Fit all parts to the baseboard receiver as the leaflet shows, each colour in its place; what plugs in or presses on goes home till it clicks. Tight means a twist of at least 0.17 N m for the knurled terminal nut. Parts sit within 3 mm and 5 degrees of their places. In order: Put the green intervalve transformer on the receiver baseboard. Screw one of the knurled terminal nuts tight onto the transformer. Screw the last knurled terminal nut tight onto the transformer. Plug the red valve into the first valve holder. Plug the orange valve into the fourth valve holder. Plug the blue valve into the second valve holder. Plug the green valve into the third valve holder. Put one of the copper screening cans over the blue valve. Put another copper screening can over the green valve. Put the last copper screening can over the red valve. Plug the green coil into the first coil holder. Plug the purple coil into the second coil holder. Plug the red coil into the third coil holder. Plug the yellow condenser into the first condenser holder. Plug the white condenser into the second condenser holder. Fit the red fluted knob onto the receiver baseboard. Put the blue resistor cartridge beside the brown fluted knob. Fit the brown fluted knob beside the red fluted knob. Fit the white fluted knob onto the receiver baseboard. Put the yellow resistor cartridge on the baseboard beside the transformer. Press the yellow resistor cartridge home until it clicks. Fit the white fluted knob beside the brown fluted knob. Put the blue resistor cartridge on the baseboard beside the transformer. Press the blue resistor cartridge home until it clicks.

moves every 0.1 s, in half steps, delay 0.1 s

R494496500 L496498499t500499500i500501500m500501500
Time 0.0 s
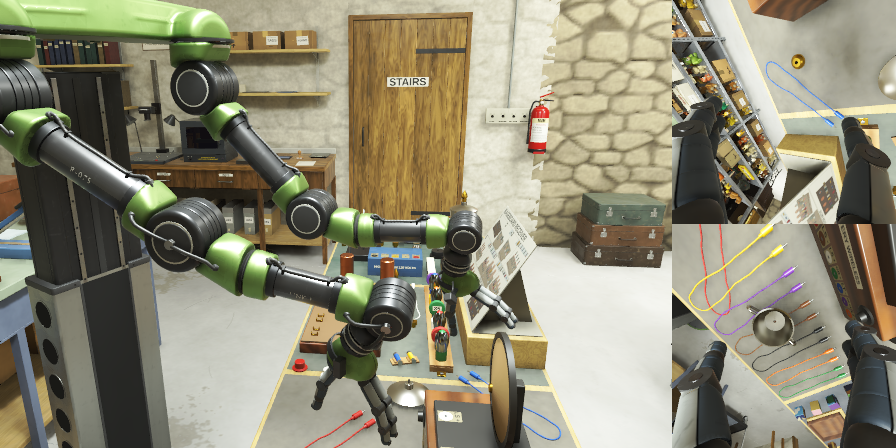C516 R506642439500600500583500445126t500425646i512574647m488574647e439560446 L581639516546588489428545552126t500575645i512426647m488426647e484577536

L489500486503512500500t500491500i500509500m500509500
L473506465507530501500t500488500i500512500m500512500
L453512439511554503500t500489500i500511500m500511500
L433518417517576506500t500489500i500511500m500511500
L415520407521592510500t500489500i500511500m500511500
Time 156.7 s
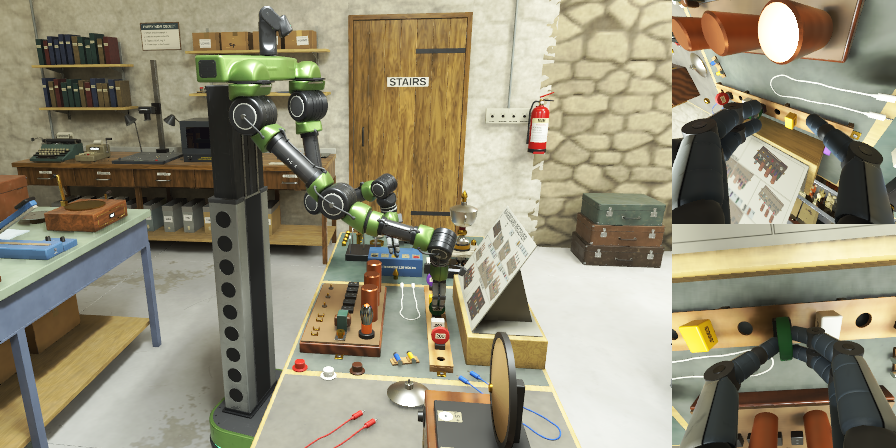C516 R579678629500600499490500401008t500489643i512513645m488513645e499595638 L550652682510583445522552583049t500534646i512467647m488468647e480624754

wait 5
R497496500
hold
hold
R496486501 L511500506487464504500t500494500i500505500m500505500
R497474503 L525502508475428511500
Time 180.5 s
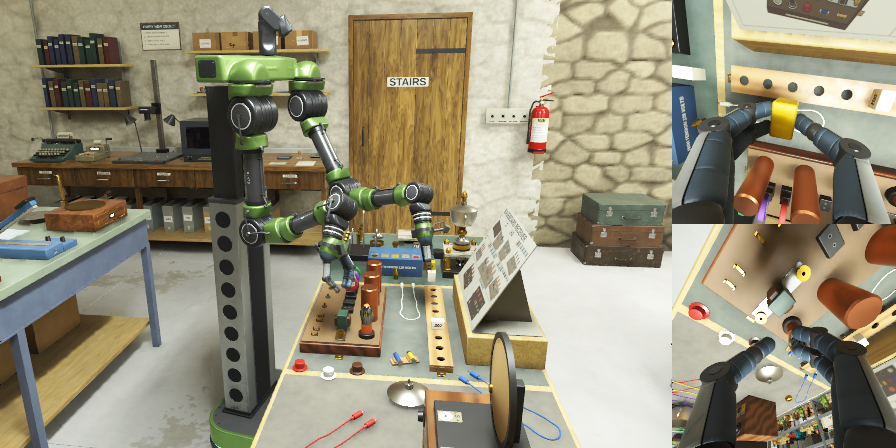C516 R502651602522597493572489568019t500482645i512517647m488517646e433625660 L574651658519597516491518402020t500518643i512481646m488481645e506609727

L371394485499500501500
L354422482
L344448481
L339482478
L339512478
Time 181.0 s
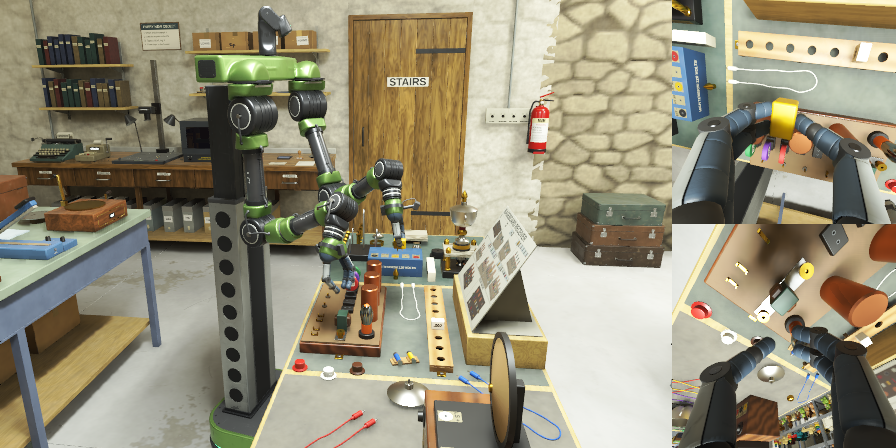C516 R502651601521597493573489568019t500482645i512517647m488517646e434625659 L550633654519597515491517402020t500518643i512481646m488481645e495613727

L346548480499500501500
L357574482
L375604486t500470484
L397624488
L424638492
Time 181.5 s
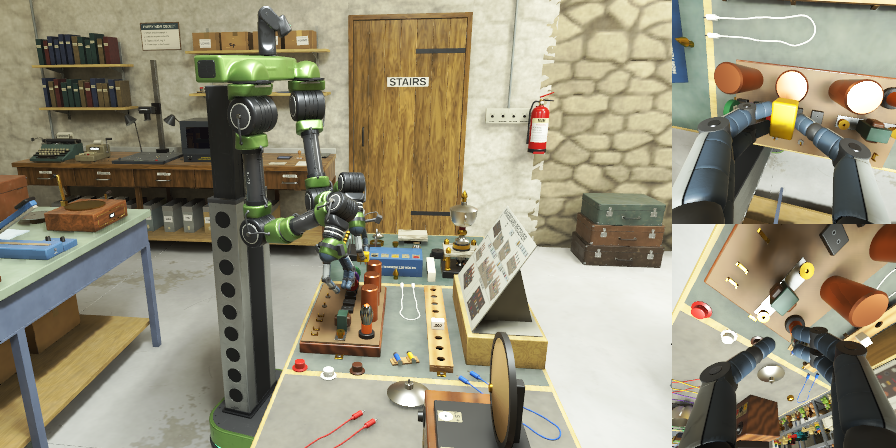C516 R502651601521597493573489568019t500482645i512517647m488517646e434625659 L517646650519597515491517402020t500518643i512482646m488481645e481619733

L446642495
L467624499
L482598502497502500500
L492558503
hold
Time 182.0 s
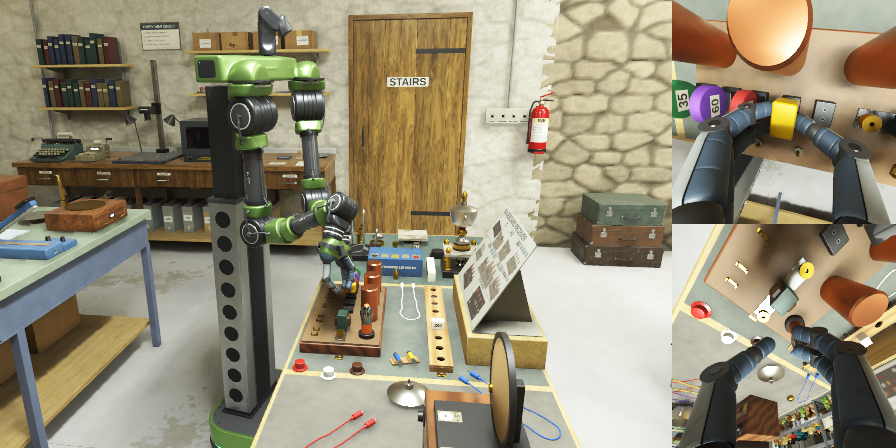C516 R502651601521597493573489568019t500482645i512517647m488517646e434625659 L508671648519597515490517402020t500518643i512482646m488481645e476621740

hold
hold
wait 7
R499498504
R500498506
hold
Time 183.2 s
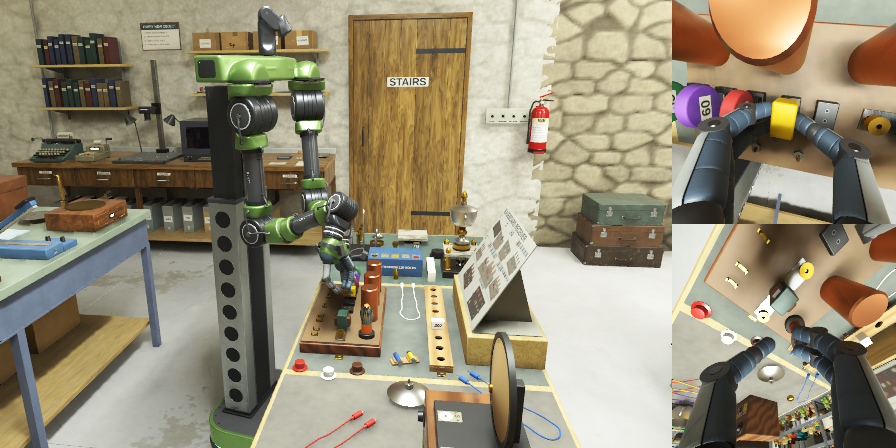C516 R502651601521597493573489568019t500482645i512517647m488517646e434625659 L508673649519597514490516402020t500518643i512482646m488481645e476622741

hold
hold
L497510500503498500500
L496522499504496499500
L494532497504496499500
L496532499
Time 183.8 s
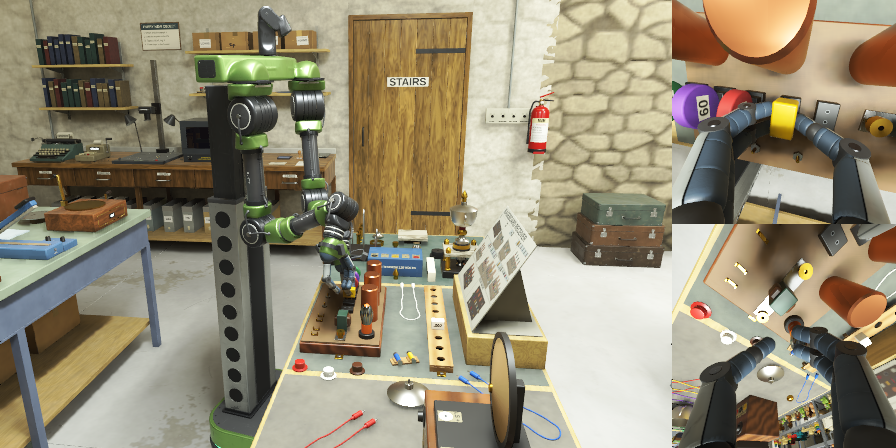C516 R502651601521597493573489568019t500482645i512517647m488517646e434625659 L508675648519597515491517402020t500518643i512482646m488481645e476621740

L499522501t500471485i500527487m500526488
L499512504500500500500
L499508504
hold
hold
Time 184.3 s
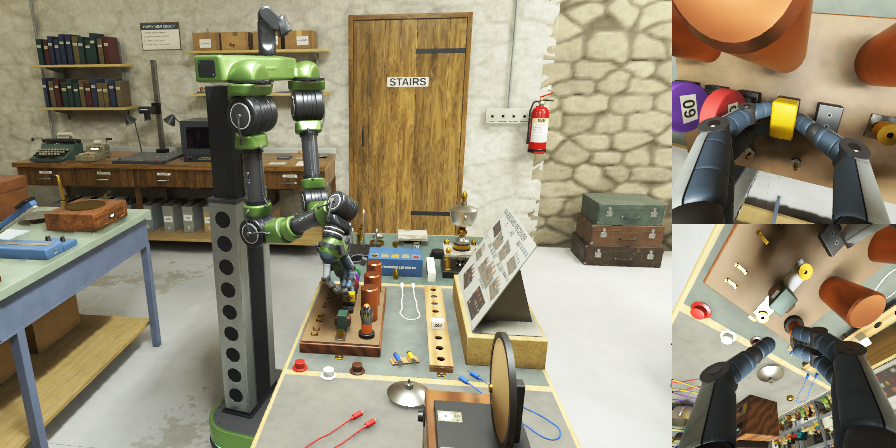C516 R502651602521597493573489568019t500482645i512517647m488517646e434625659 L508678648519597516492518402019t500518643i512482645m488481645e476621739

L497520503
L497532503
L497534503t500470484i500526489m500525490
hold
hold
hold
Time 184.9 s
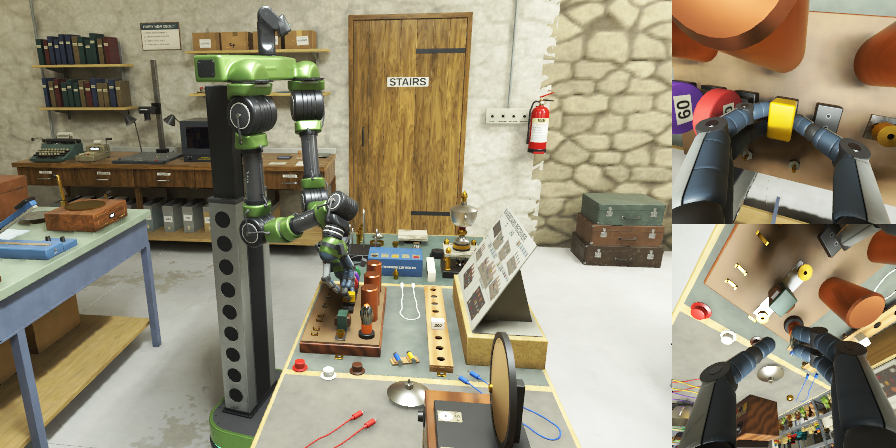C516 R502651602521597493573489568019t500482645i512517647m488517646e434624659 L508679647520597516492518402019t500515642i512479645m488479645e476621739

hold
hold
L497510508
L497498508
L497496508
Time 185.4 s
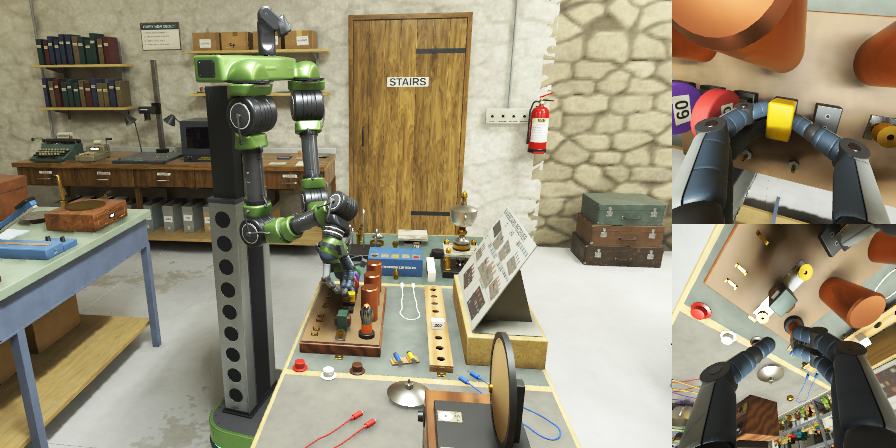C516 R502651602521597493573489568019t500482645i512517647m488517646e434625659 L508679647520597516492518402019t500515641i512479646m488479646e476621739

L499496507
hold
hold
L497498506
hold
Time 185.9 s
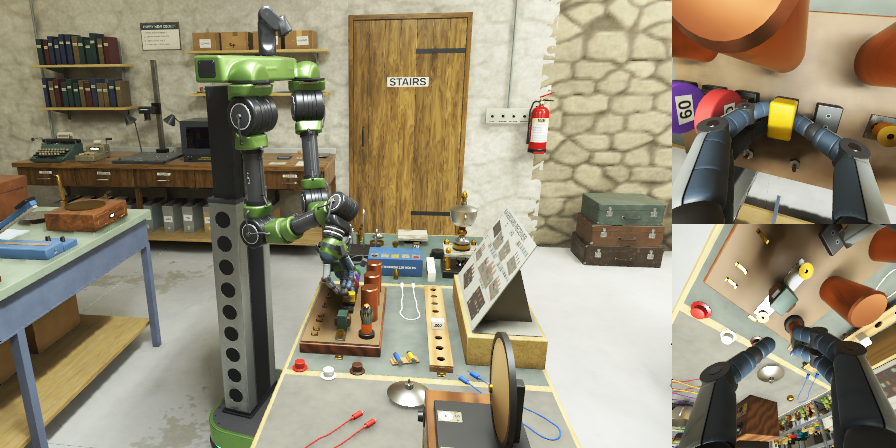C516 R502651601521597493573489568019t500482645i512517647m488517646e434625659 L508679648519597516492518402019t500516642i512480646m488480646e476621739

hold
L497496506
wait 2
R479514482501502501500t500495500i500505500m500505500 L497498506t500478489i500521492m500520492
R459532459503504506500t500488500i500512500m500512500 Lt500492497i500507498m500507498
R435556430504510510500 Lt500501500i500499500m500499500
R419576411506514517500 L499492504t500501500i500498500m500498500
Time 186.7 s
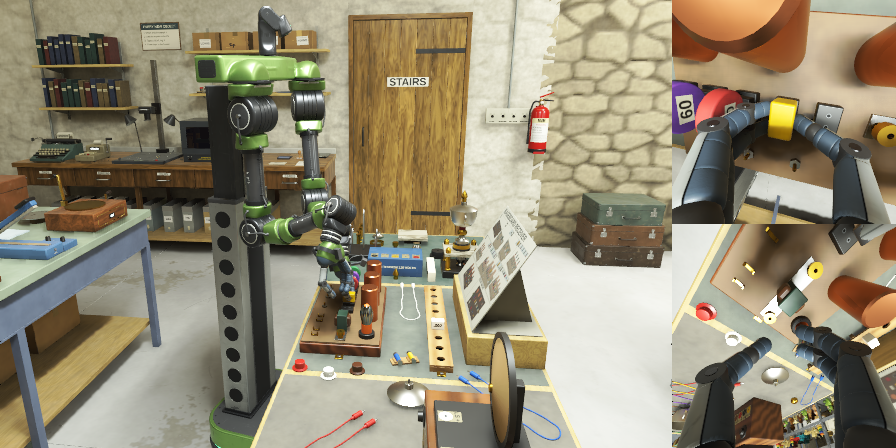C516 R500653599520598493573489567027t500477645i512521647m488521646e433625660 L508679648519597516492518402020t500517642i512480646m488480646e476621740

R410592400507516521500 L499474504
R408600397509518523500 L499452504
R410604400509518523500 L500426503t500504500i500494500m500494500
R415602407506516520500 L504408504t500508501
R430592425504510516500 L521390510t500508502
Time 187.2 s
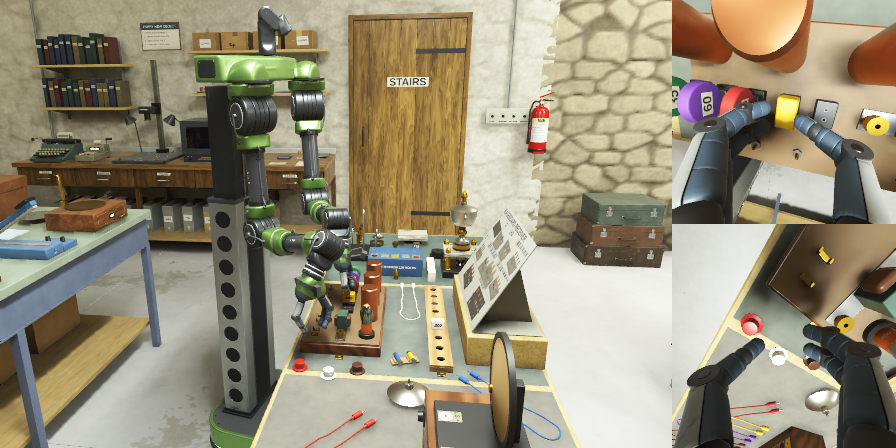C516 R482671579507600498581496558042t500470645i512529647m488529646e437624656 L507673648519597516492518402025t500519643i512477646m488477646e476621740

R449576447 L545382517t500506502
R470548470 L586394529
R487524487 L622416542t500502501
L649444552
R499500501 L661464556
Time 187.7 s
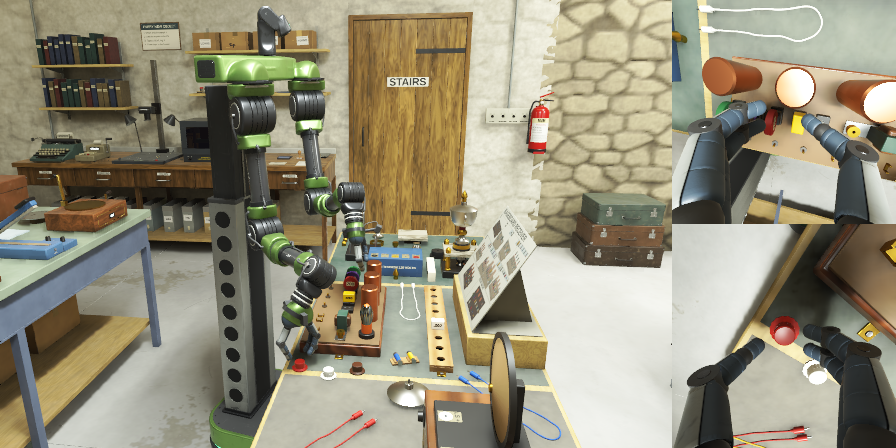C516 R472686568500600501584500555042t500470645i512529647m488529646e440624650 L522650652519597516492518402039t500528645i512472647m488472647e480620737

L667482556
L667492556
R499498501 L667502556
L667510556501502499500
L664526556
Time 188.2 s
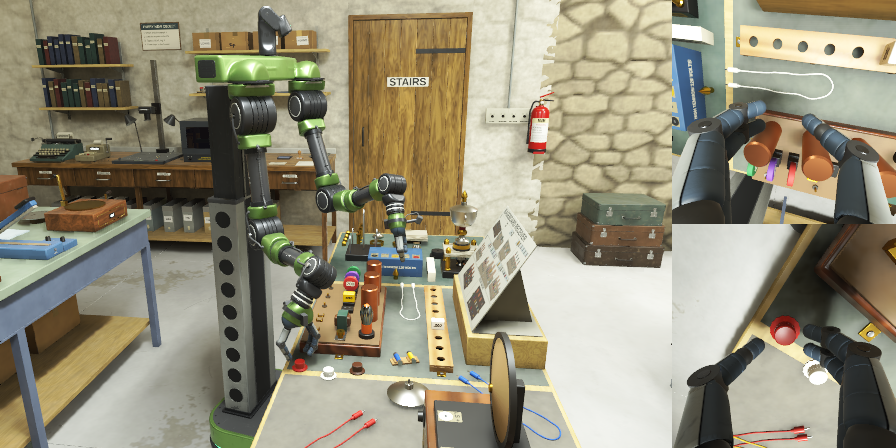C516 R472686568500600500584500555042t500470645i512529647m488529646e440624650 L557647663519597517492518402039t500529645i512472647m488472647e493617734

L654544552
L623574543
L588598531
L548604520
L520592511
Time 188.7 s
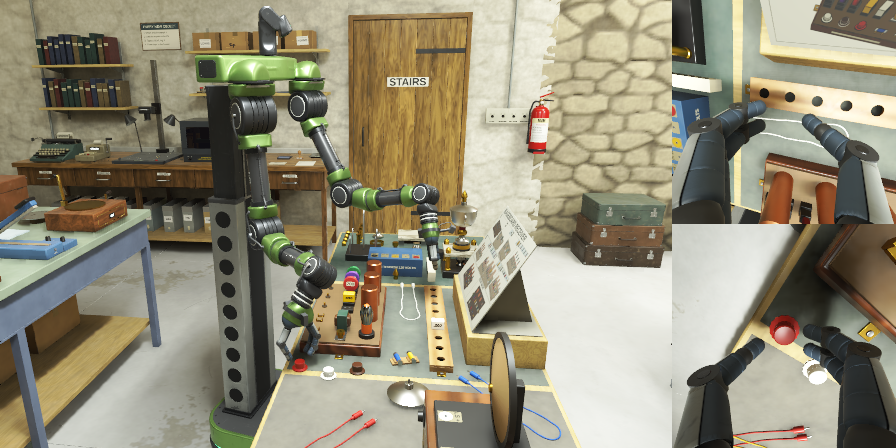C516 R472686568500600500584500555042t500470645i512529647m488529646e440624650 L584660672518597517491519402039t500529645i512472647m488472647e507611733

L504560504
hold
L499510501
hold
hold
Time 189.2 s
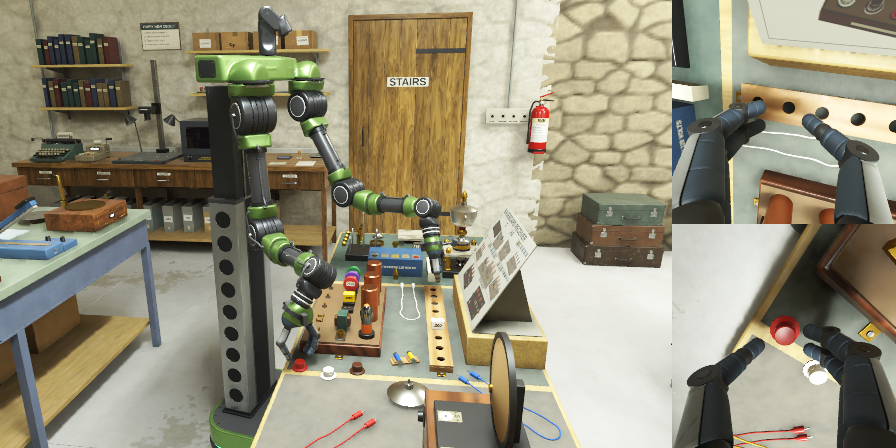C516 R472686568500600500584500555042t500470645i512529647m488529646e440624650 L586671672519597517491519402039t500529645i512472647m488472647e508610733

hold
B501497500
B502489500
B504477500
B506464499
B509454499
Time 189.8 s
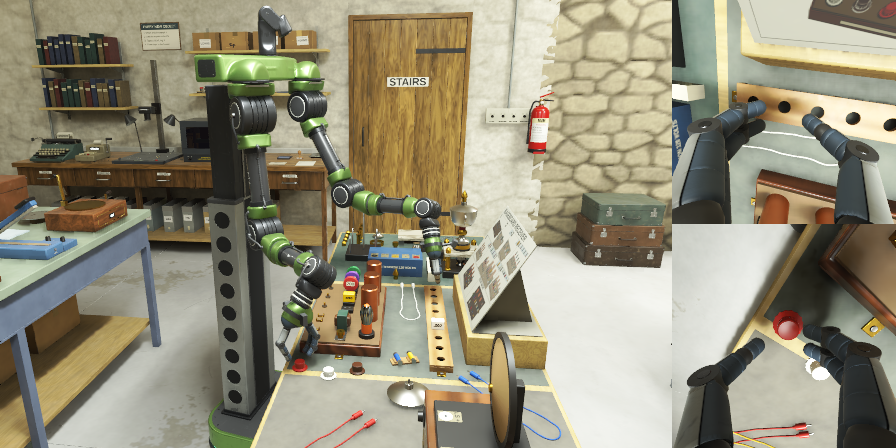C516 R471685565500600500584501555042t500470645i512529647m488529646e439624645 L585671669519597516491518402039t500529645i512472647m488472647e508611729

B510447499
B511443499
B511442499
B511444500
B510448500
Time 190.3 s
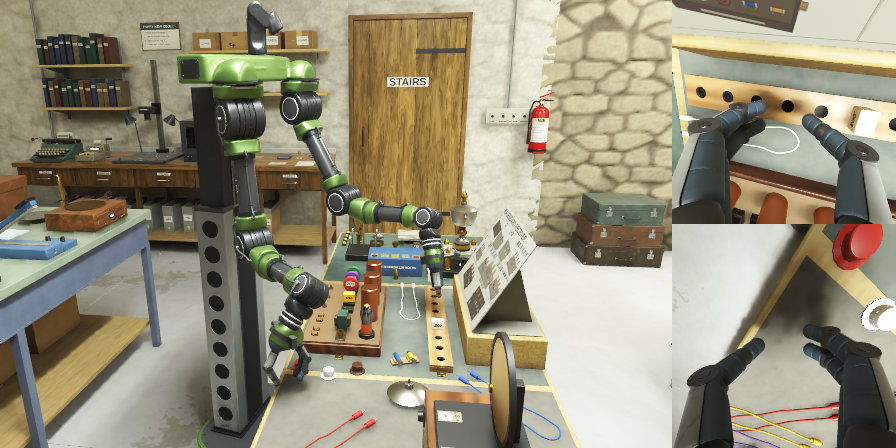C516 R466686535500600500584500554042t500470645i512529647m488529646e434624617 L581671639519597517491519402039t500529645i512472647m488472647e504611701

B508455499
B506464499
B505475500
B503486500
hold
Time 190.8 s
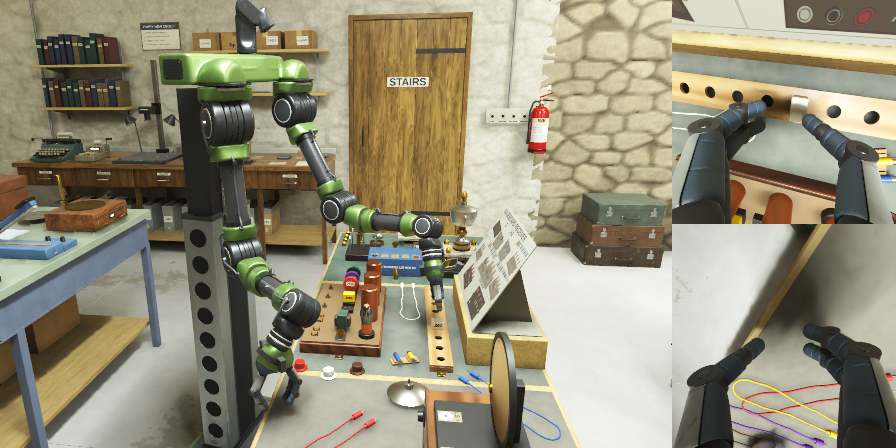C516 R463686513500600501584500554042t500470645i512529647m488529646e431624596 L577671616519597517491519402039t500529645i512472647m488472647e500611679

hold
hold
hold
hold
hold
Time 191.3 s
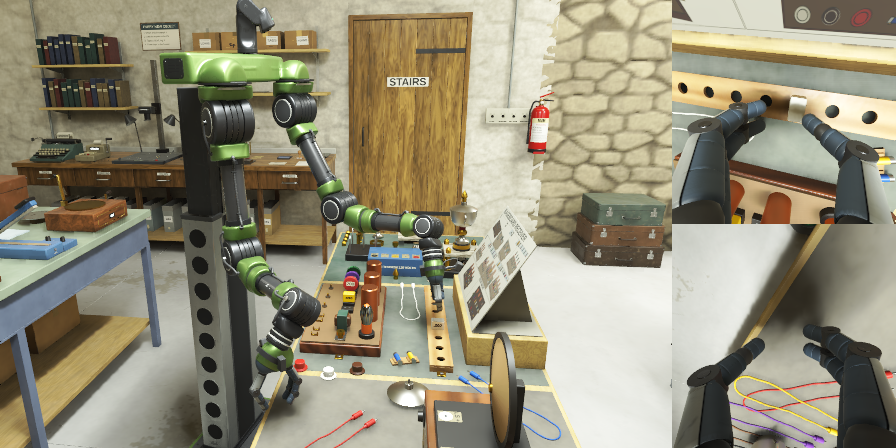C516 R463686513500600500584500554042t500470645i512529647m488529646e431624595 L577671617519597517491519402039t500529645i512472647m488472647e500611678

hold
hold
hold
R503490534500498500500 L497508500
R510486566500496500500 L496518496
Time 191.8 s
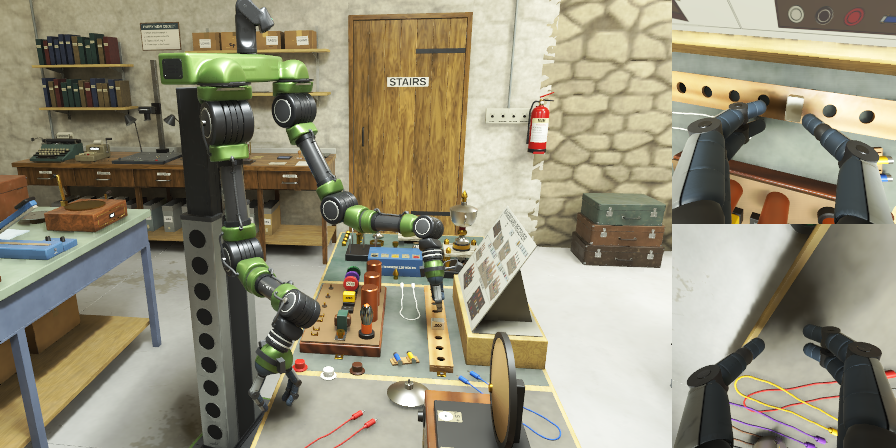C516 R463686512500600500584500554042t500470645i512529647m488529646e431624594 L577671616519597517491519402039t500529645i512472647m488472647e500611678

R518482610500492500500 L494536494
R522482643500486500500 L494546497
R523486664500484500500 L496538499
R523490672500482500500
R522496671501482499500
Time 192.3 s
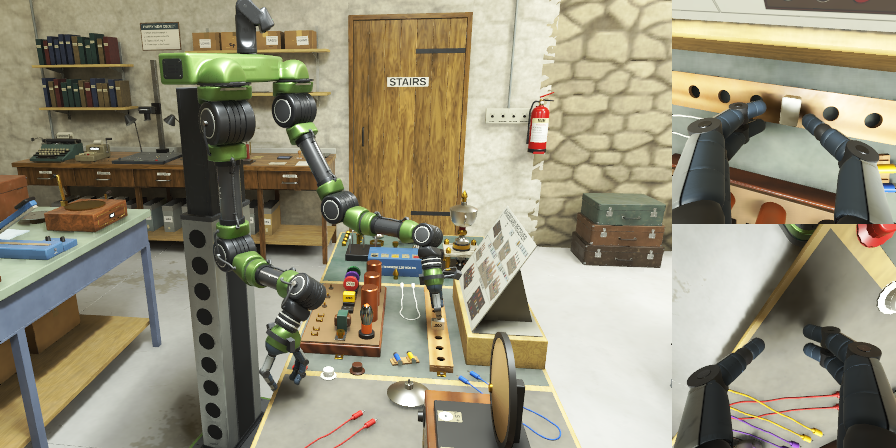C516 R467683533499600500580501560042t500470645i512529647m488529646e422625607 L577677615519597517491519402039t500529645i512472647m488472647e500610677

R522502663501484499500
R518512636501488499500
R513520603
R509518562
hold
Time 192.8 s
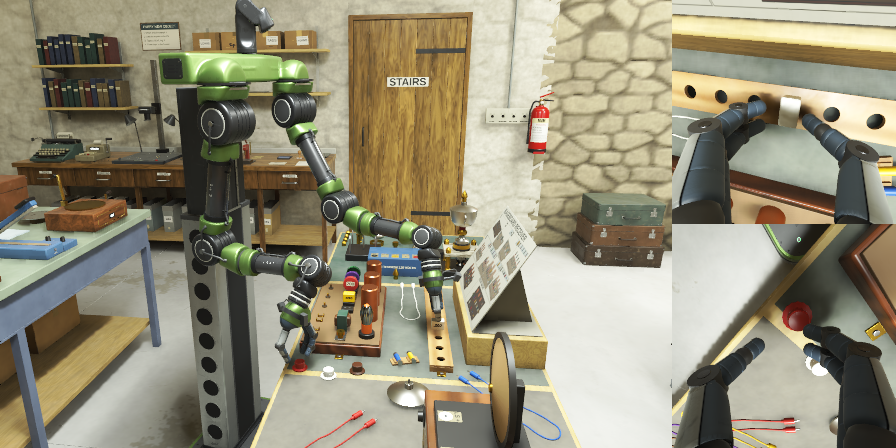C516 R471684564500600499574501567042t500470645i512529647m488529646e406622613 L576678615519597517491519402039t500529645i512472647m488472647e501610676

hold
hold
hold
L500514500
L500530500t500497500i500503500m500503500
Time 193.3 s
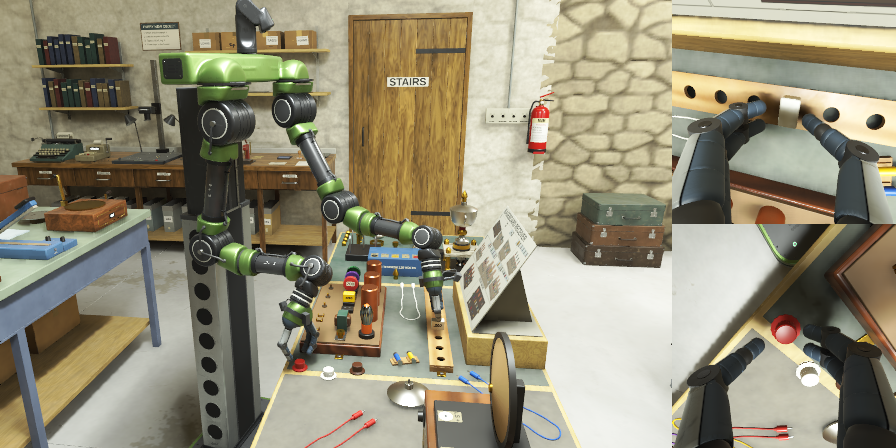C516 R472686567500600500574500568042t500470645i512529647m488529646e405622612 L577678615519597517491519402039t500529645i512472647m488472647e501610676

L501542499t500491498i500507499m500507499
L499540499t500497500i500503500m500503500
L497528500t500491500i500510500m500510500
L499516501t500495499i500504499m500504499
L499506501t500482493i500514495m500514495
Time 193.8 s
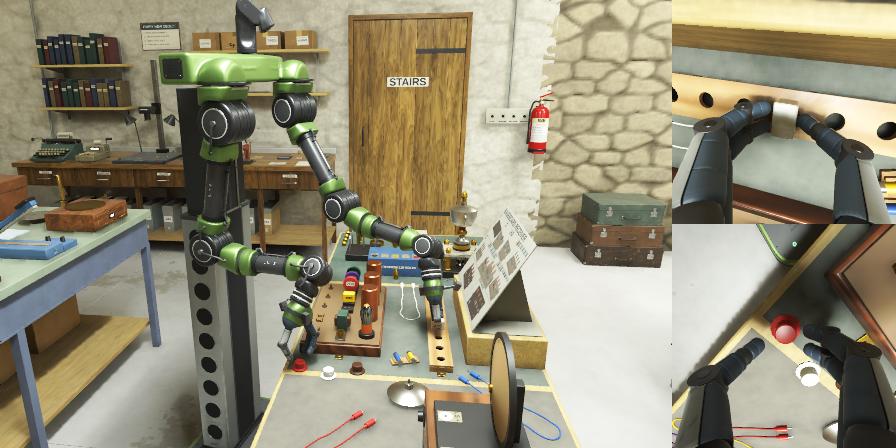C516 R472686567500600500574500568042t500470645i512529647m488529646e405622612 L577686614519597517491519402026t500522645i512479647m488479647e502609675

Lt500496499i500504499m500504499
Lt500484494i500514496m500514496
L499496501t500473487i500524491m500524491
L499488501t500468482i500528488m500528488
L499476501
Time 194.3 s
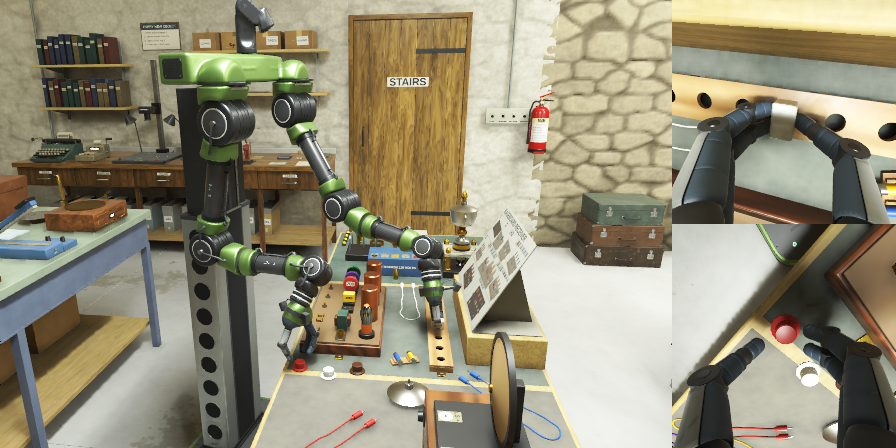C516 R472686567500600500574500568042t500470645i512529647m488529646e405622612 L577686614519597517491519402020t500519644i512481646m488481646e502608675

L499460501
L497444503t500469483
R497498503 L492412503
L484382507
L470358510
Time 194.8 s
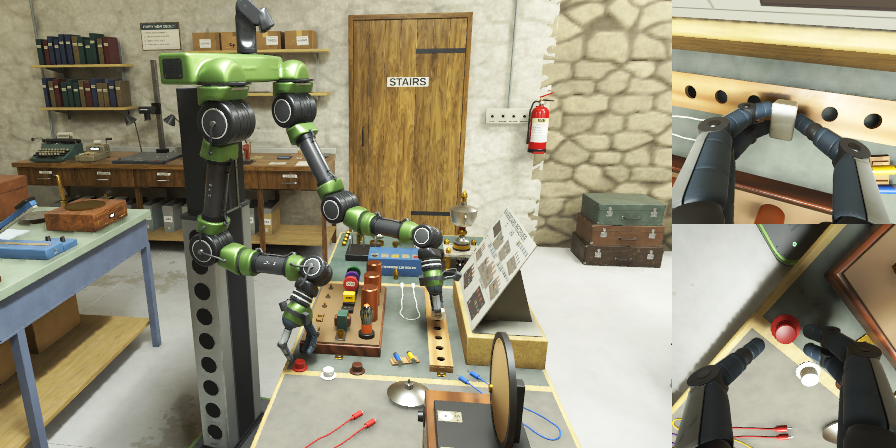C516 R472686567500600500574500568042t500470645i512529647m488529646e405622612 L576675614519597516490519402020t500518644i512481646m488481646e501610676

L456348516500500500500
L436350522
L418358526499500501500
L397376533
L379394537
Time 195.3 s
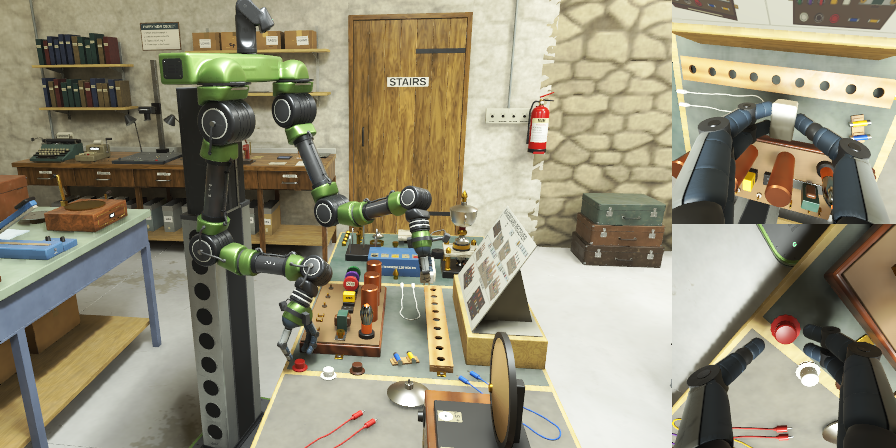C516 R472686567500600500574500568042t500470645i512529647m488529646e405622612 L565645618520597515490517402019t500518644i512481646m488481646e494614680

L362420543
L350446546
L345482549499500501500
L345512549
L352548547
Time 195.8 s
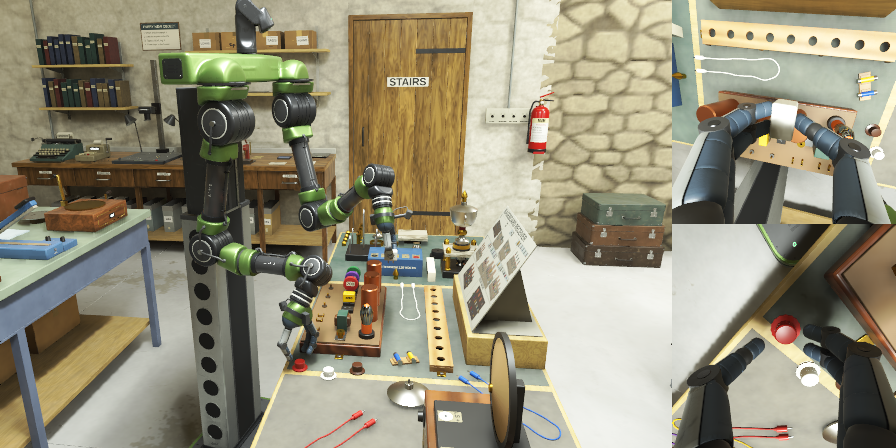C516 R472686567500600500574500568042t500470645i512529647m488529646e405622612 L537633626520597514490517402019t500518644i512481646m488481646e480620688

L362576543
L381604537
L401624532
L425638524
L446642517499500501500
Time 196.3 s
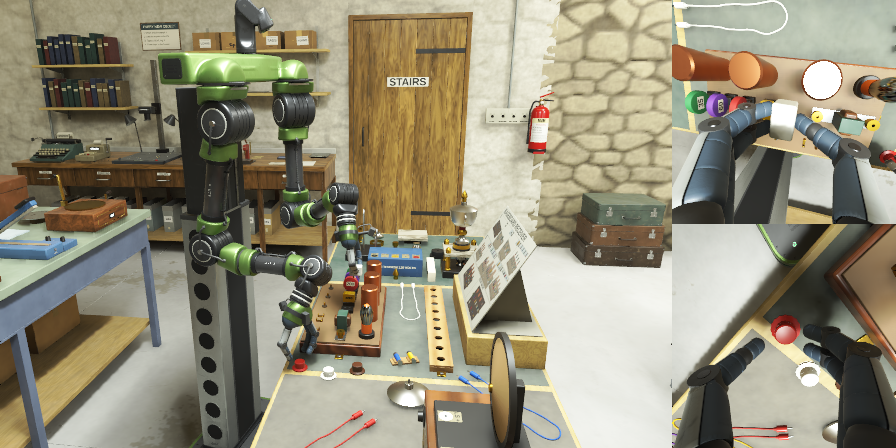C516 R472686568500600500574500568042t500470645i512529647m488529646e405622612 L512651634520597515490517402019t500518644i512481646m488481646e461625709

L468624513
L482598507
L492558503
L496528501
hold
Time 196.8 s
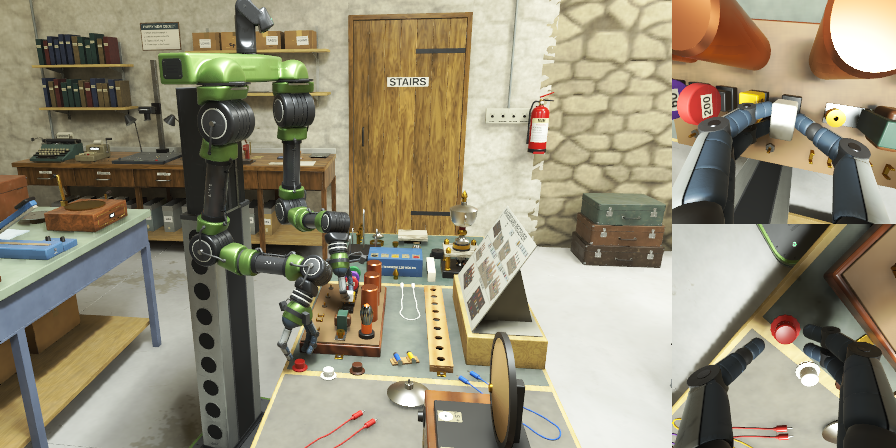C516 R472686568500600500574500568042t500470645i512529647m488529646e405622612 L506673636519597514490516402019t500518644i512481646m488481646e455624720

hold
hold
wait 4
L500510497503498497500
L500520494506498497500
L500530494t500470484i500527488m500527488
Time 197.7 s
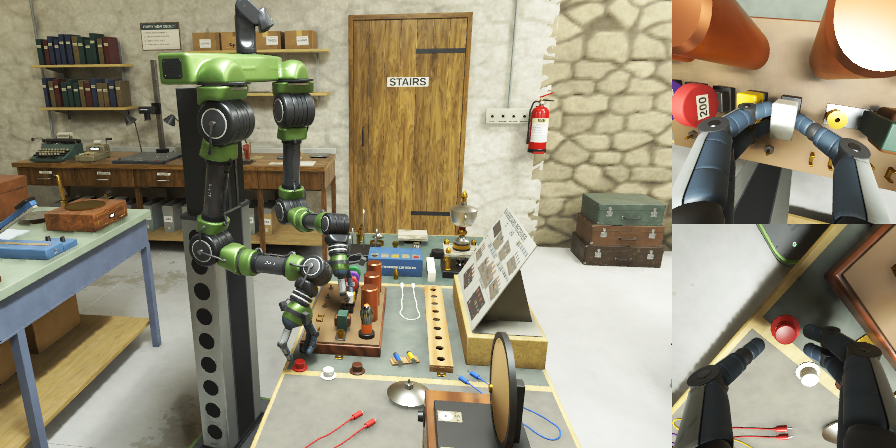C516 R472686568500600500574500568042t500470645i512529647m488529646e405622612 L506674636519597515491517402019t500518644i512481646m488481646e455624720

L500532497
L499524501
L499512501
hold
hold
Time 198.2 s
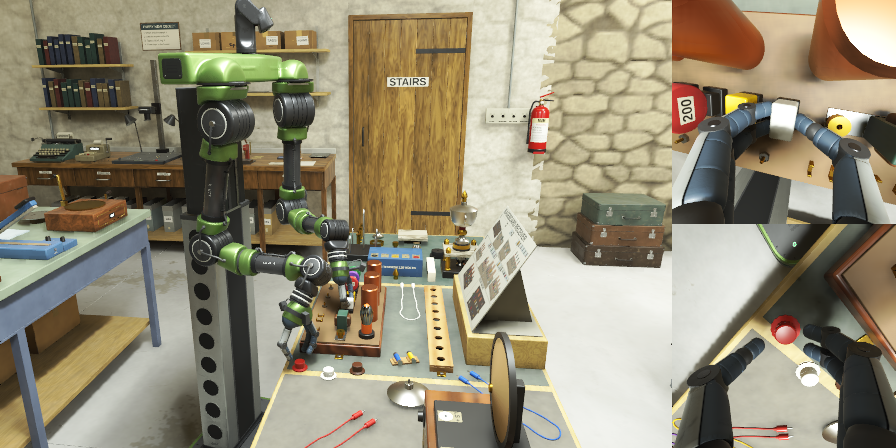C516 R472686568500600500574500568042t500470645i512529647m488529646e405622612 L506678635520597516491518402019t500518643i512481646m488481646e455624719

L499520501
L499530501
L499532501501500501500t500470483i500527488m500526488
hold
hold
hold
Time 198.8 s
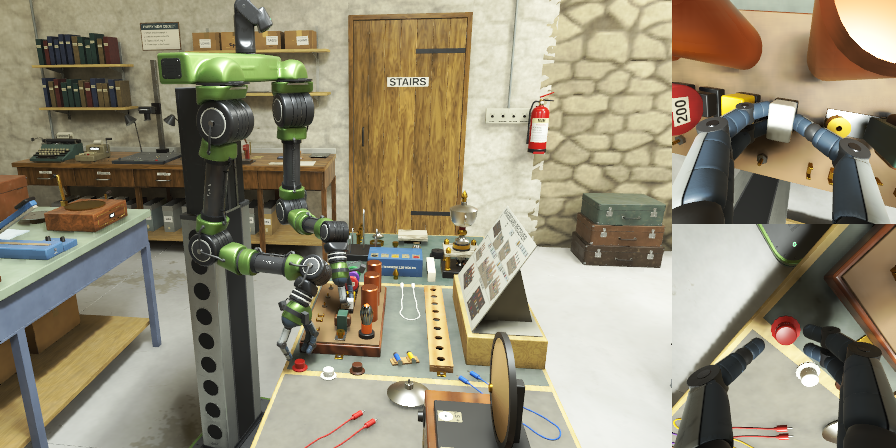C516 R471685568500600500574500568042t500470645i512529647m488529646e405622612 L506679634521597516491518402019t500515641i512479646m488479646e456624718

hold
Lt500474487
L499516507
L499502507
L497494506
hold
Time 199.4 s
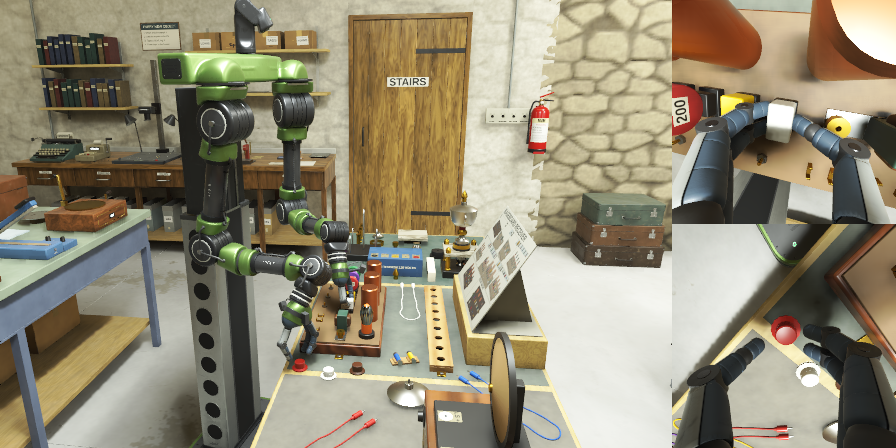C516 R471686568500600500574500568042t500470645i512529647m488529646e405622612 L506679634520597517491519402019t500515641i512479646m488479646e456624718

L497496506
Lt500472485i500528488
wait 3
L497496503
hold
hold
R501516501 Lt500485493i500515495m500514495
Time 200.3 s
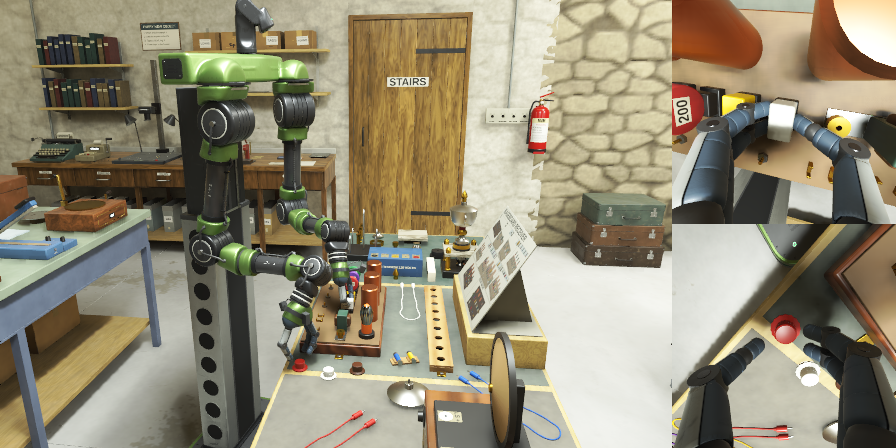C516 R472686567500600500574500568042t500470645i512529647m488529646e405622612 L506679635520597516491518402019t500516642i512480646m488480646e456624719

R501532501t500504500i500496500m500496500 L499498504t500501500i500501500m500501500
R501542501 L499496504t500501500i500499500m500499500
R499540501t500508500i500492500m500492500 L497490503t500501500i500499500m500499500
R499528501t500511500i500488500m500488500 L500464503
Rt500503499i500497499m500498499 L503430506500496500500
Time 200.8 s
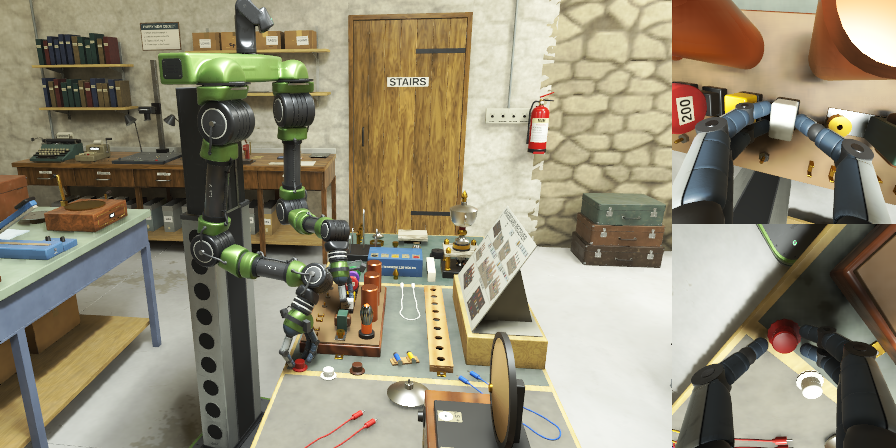C516 R472691567500600500574500568034t500474645i512525647m488525646e406622611 L506678635520597517491519402024t500519643i512478647m488478646e456624719

R499506501t500513496i500489497m500490497 L518398518500486500500
R499504501t500522490i500482493m500483493 L537382534500476500500t500498500i500499500
R499502501t500529485i500476490m500477491 L558382552500464500500t500502502i500498500m500499500
R499496501t500527486 L577390568501456499500t500504502
R500476503500498500500t500526487m500478491 L589404580501452499500t500505502m500498500
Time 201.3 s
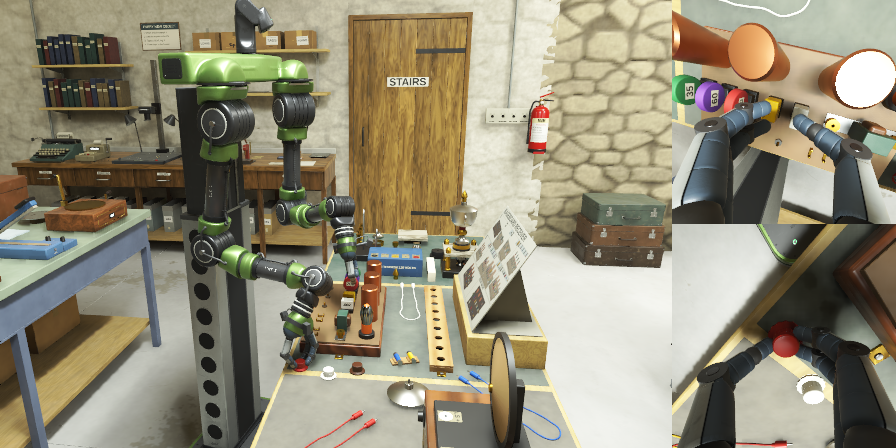C516 R472693567500600500574500568020t500482644i512518646m488518645e407623611 L511660639517597518502518402023t500518643i512478647m488478646e456624716

R501452510500494500500 L597416587501452499500
R506422534500476500500t500525488 L598434589503456500500t500503501
R510402566500454500500 L594448584503464500500
R517402602501432499500 L578472572501476499500
R522416629501418499500 L560490556501486499500
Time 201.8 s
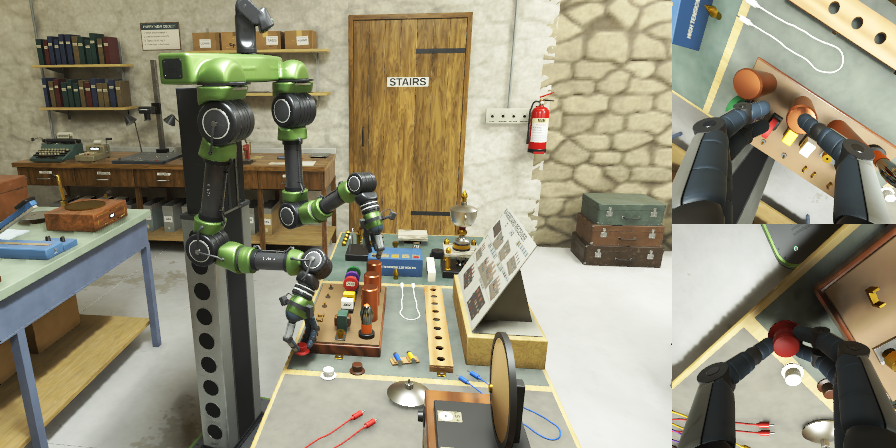C516 R474681574500600500562500578019t500482643i512519646m488518645e403622611 L532642658510597524534519408030t500524645i512477647m488476646e460625709

R526436644501408499500 L536502535
R526454653503402500500
R529468658503398500500
R529480664503394500500
R532492670503394500500
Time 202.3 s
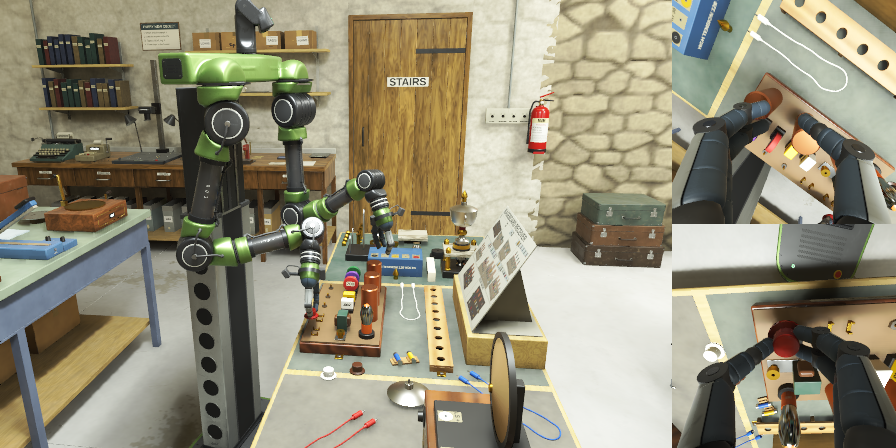C516 R479670600500600500508500600019t500482643i512519646m488518645e397620597 L539642663509597524538519410031t500524645i512477647m488476646e462625707

R531502671504398501500
R531516668504408501500
R528528657504422501500
R522540626503446500500
R515546588503468500500
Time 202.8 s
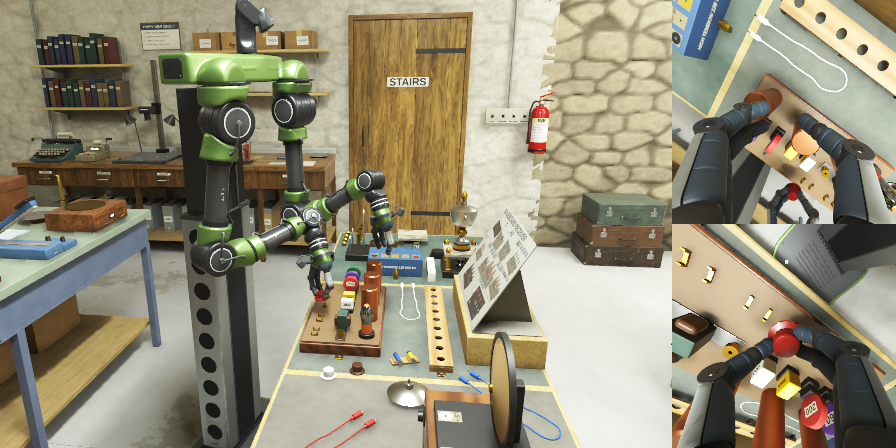C516 R486671636499600500440499580019t500482643i512519646m488518645e411623592 L539642663509596524538519410031t500524645i512477647m488476646e462625707

R507536549
hold
hold
hold
hold
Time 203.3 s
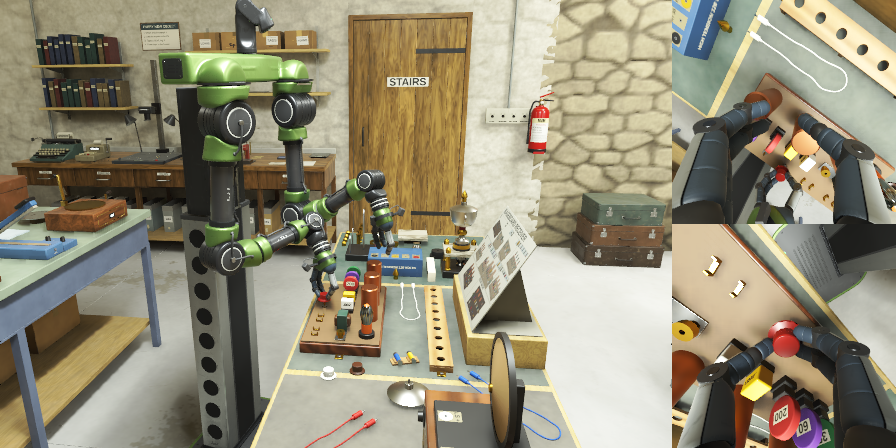C516 R488677645499600501432498574019t500482643i512519646m488518645e416624596 L539642663510596524538519410031t500524645i512477647m488476646e462625707

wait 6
R496500499
Rt500524489i500476490
hold
hold
R501510499
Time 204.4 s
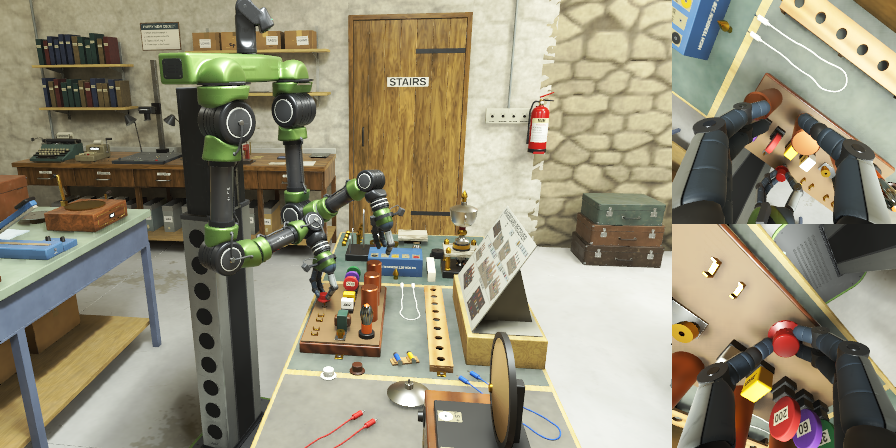C516 R488677645499600501432498574019t500482643i512518646m488518645e416624595 L539642663509597524538519410031t500524645i512477647m488476646e462625707

R501522499500500497500
R501532499
R499532499
R499522499
hold
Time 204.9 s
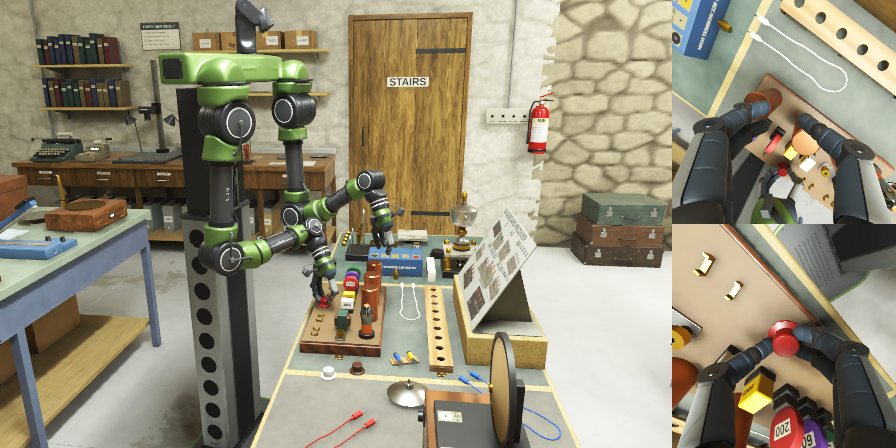C516 R488682644500600501432499574019t500482643i512518646m488518645e416624595 L539642663509596524538519410031t500524645i512477647m488476646e462625707

hold
hold
hold
R497520500
R497532500
R497532500t500526487i500478491
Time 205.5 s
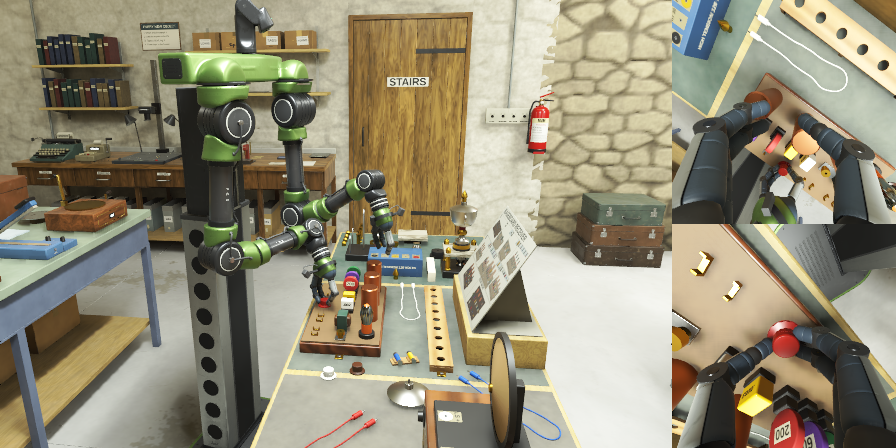C516 R488682644500600501432499574019t500482643i512518646m488518645e416624595 L539642663510596524538519410031t500524645i512477647m488476646e462625707

R500530500
hold
hold
hold
R499512499
R499498499
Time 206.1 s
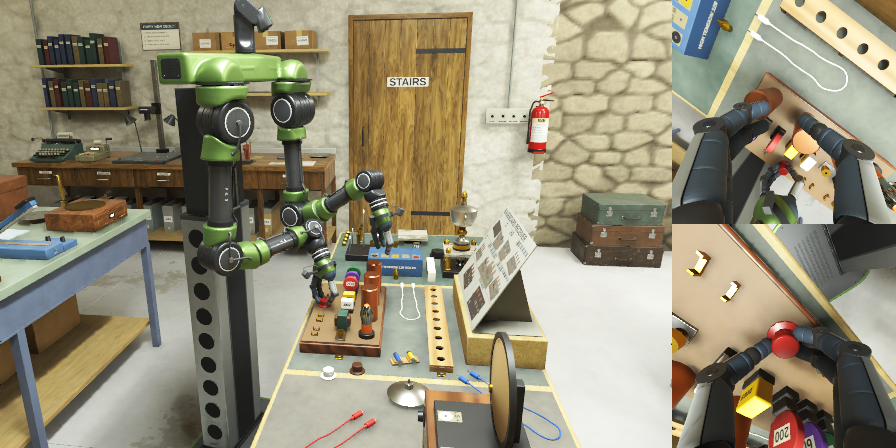C516 R488682644500600502432498573020t500481643i512518644m488517644e416624595 L538642663510596524538519410031t500524645i512477647m488476646e462625708

R499494499
hold
hold
L497498500
Rt500525488i500476490
